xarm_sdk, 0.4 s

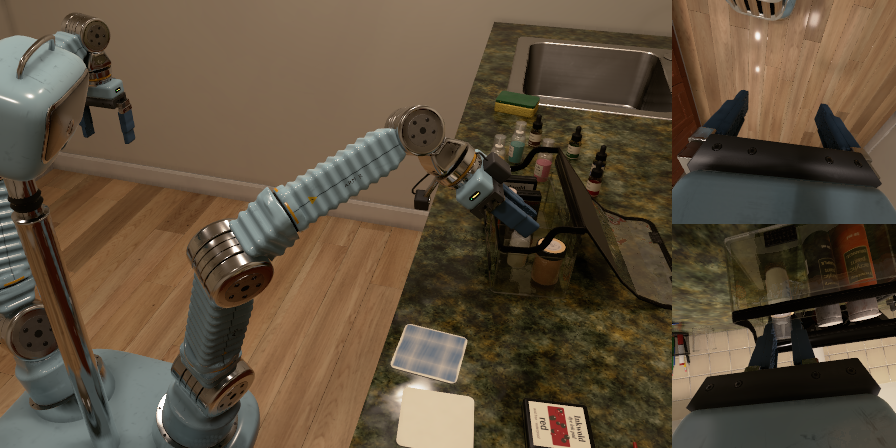R 206 -691 1017, 13 -78 -61, 99 16 0, 23. L 425 203 930, 0 0 -100, 0 100 0, 94. Camera -615 -649 1538, 79 25 -56, 30 -95 0
right.set_servo_cartesian([205.8, -691.2, 1017.0, 179.9, 52.3, 99.1])
right.set_gripper_position(210)
left.set_servo_cartesian([424.7, 202.6, 930.4, 180.0, -0.1, -180.0])
left.set_gripper_position(850)

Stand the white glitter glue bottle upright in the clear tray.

right.set_servo_cartesian([205.9, -692.3, 994.6, 179.9, 52.1, 99.1])
right.set_gripper_position(168)
left.set_servo_cartesian([424.8, 202.4, 930.4, 180.0, -0.1, -180.0])
